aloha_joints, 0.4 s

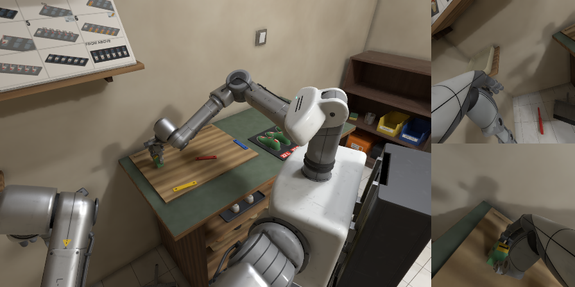R joints 99 44 -106 100 61 -67 109, 741 -117 61, 0 0 -100, 93 -36 0, 34, tips 14 25 134, 26 75 136, 7 74 135, -11 44 67. L joints 28 79 9 129 78 -97 44, 521 430 249, 0 0 -100, -100 0 0, 104, tips 9 10 133, 25 -112 135, 7 -113 135, -11 -113 131. Torso joints 588. Base. Camera -2 511 761, 46 -69 -56, -84 -54 -3
[0.483, 1.387, 0.156, 2.260, 1.367, -1.698, 0.775, 1.00, 0.009, 0.010, 0.133, 0.025, -0.112, 0.135, 0.007, -0.113, 0.135, -0.011, -0.113, 0.131, 1.722, 0.767, -1.846, 1.744, 1.067, -1.175, 1.903, 0.32, 0.014, 0.025, 0.134, 0.026, 0.075, 0.136, 0.007, 0.074, 0.135, -0.011, 0.044, 0.067, 0.588, 0.000, 0.000, 0.000]

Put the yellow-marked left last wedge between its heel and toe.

[0.485, 1.387, 0.154, 2.259, 1.367, -1.698, 0.776, 1.00, 0.009, 0.010, 0.133, 0.025, -0.112, 0.135, 0.007, -0.113, 0.135, -0.011, -0.113, 0.131, 1.819, 0.988, -1.847, 1.993, 1.151, -1.334, 2.046, 0.18, 0.017, 0.050, 0.127, 0.024, 0.061, 0.132, 0.006, 0.062, 0.131, -0.011, 0.045, 0.062, 0.588, 0.000, 0.000, 0.000]
